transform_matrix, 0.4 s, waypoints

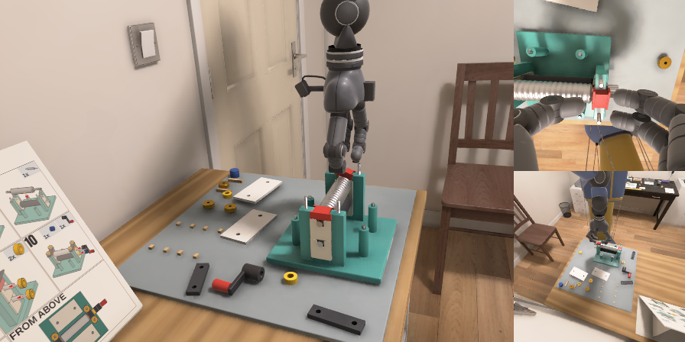R 666 -103 132, 0 -1 -100, -39 -92 1, 32, tips 0 -29 159, 15 25 159, -15 25 160. Camera 778 612 429, 7 -92 -38, -100 -4 -8
matrix: 0.921 -0.389 0.000 0.666 -0.389 -0.921 -0.011 -0.103 0.004 0.010 -1.000 0.132; gripper: 0.032; thumb: 0.000 -0.029 0.159; index: 0.015 0.025 0.159; middle: -0.015 0.025 0.160

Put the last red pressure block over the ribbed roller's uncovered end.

matrix: 0.921 -0.389 -0.001 0.666 -0.389 -0.921 -0.011 -0.103 0.003 0.011 -1.000 0.144; gripper: 0.037; thumb: 0.000 -0.030 0.159; index: 0.015 0.030 0.159; middle: -0.015 0.029 0.160
